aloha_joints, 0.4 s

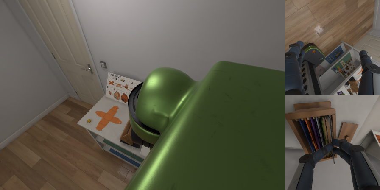R joints 85 15 90 -24 -88 -103, 121 -742 1020, 26 -10 -96, 91 35 21, 0, tips 0 -7 144, 12 5 146, -12 6 146. L joints 72 20 72 70 -110 87, 369 591 1026, 38 -33 -86, 70 -51 50, 126, tips 0 75 145, 12 -74 147, -12 -74 147. Torso joints 808. Base. Head -67 46. Camera 64 -74 1816, 28 -64 -72, -92 -40 0
[1.260, 0.344, 1.259, 1.216, -1.919, 1.516, 1.00, 0.000, 0.075, 0.145, 0.012, -0.074, 0.147, -0.012, -0.074, 0.147, 1.475, 0.267, 1.563, -0.424, -1.537, -1.805, 0.00, 0.000, -0.007, 0.144, 0.012, 0.005, 0.146, -0.012, 0.006, 0.146, 0.808, 0.000, 0.000, 0.000, -1.162, 0.801]

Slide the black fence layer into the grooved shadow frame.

[1.260, 0.344, 1.259, 1.216, -1.919, 1.516, 1.00, 0.000, 0.075, 0.145, 0.012, -0.074, 0.147, -0.012, -0.074, 0.147, 1.476, 0.261, 1.541, -0.424, -1.509, -1.793, 0.00, 0.000, 0.001, 0.140, 0.012, -0.003, 0.142, -0.012, -0.001, 0.142, 0.808, 0.000, 0.000, 0.000, -1.161, 0.801]
